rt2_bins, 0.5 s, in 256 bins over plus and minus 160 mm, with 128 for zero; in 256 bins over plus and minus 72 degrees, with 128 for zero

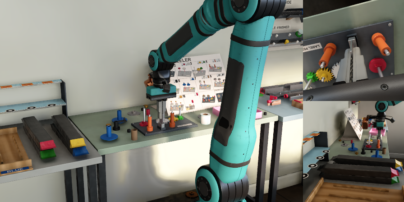R 427 131 66, 0 0 -100, -29 96 0, 2. Camera -1042 405 568, 95 -15 -28, -16 -99 -1

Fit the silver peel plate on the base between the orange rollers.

0 128 128 124 128 128 128 254
